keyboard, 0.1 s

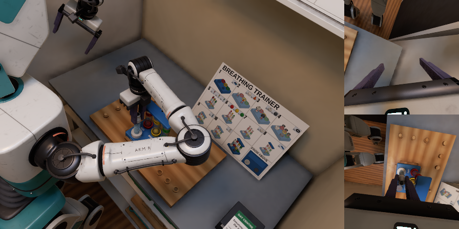R -15 828 613, 0 100 0, 72 0 69, 24. L -301 721 894, -43 89 15, -86 -45 22, 128. Base. Camera 993, 11 78 61, 99 -14 0

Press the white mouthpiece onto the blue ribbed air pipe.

R> f4 x14
